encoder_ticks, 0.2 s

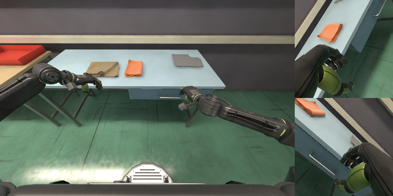R joints 55 64 -73 127 13 -59 71, 500 -217 926, 40 1 -92, 91 13 40, 38, tips 15 20 124, 21 73 125, 4 73 125, -13 74 122, -28 76 109. L joints 62 70 -57 106 82 -58 -3, 504 303 972, 8 1 -100, -82 57 -7, 44, tips 15 -17 124, 21 -76 125, 4 -76 125, -13 -77 122, -28 -79 109. Torso joints 411. Base. Head 0 49. Camera 100 0 1378, 66 0 -75, 0 -100 0
2675,2775,1221,3493,2193,1377,2855,38,15,20,124,21,73,125,4,73,125,-13,74,122,-28,76,109,2750,2846,1401,3250,2979,1393,2010,44,15,-17,124,21,-76,125,4,-76,125,-13,-77,122,-28,-79,109,411,0,0,2048,2049,2602

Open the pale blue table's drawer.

2601,2708,1221,3419,2041,1392,2935,38,15,20,124,21,73,125,4,74,125,-13,74,122,-28,76,109,2750,2847,1401,3252,2979,1393,2011,44,15,-17,124,21,-75,126,4,-76,125,-13,-77,122,-28,-79,109,411,0,0,2048,2050,2602
